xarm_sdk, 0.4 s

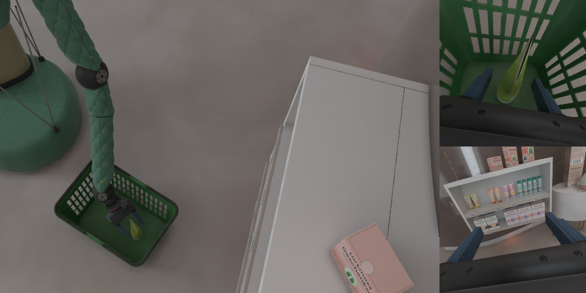R 674 -202 1098, 78 62 -11, 62 -78 1, 110. L 747 202 101, 77 21 -60, 27 -96 0, 70. Camera 1340 109 2193, -32 26 -91, 51 86 6
right.set_servo_cartesian([673.9, -201.7, 1097.5, 172.2, -83.7, 46.2])
right.set_gripper_position(850)
left.set_servo_cartesian([746.9, 202.1, 101.2, -180.0, -53.3, 15.4])
left.set_gripper_position(540)

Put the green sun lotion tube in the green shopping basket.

right.set_servo_cartesian([674.2, -201.6, 1097.4, 171.5, -83.7, 46.8])
left.set_servo_cartesian([735.7, 199.5, 118.4, -180.0, -53.3, 15.4])
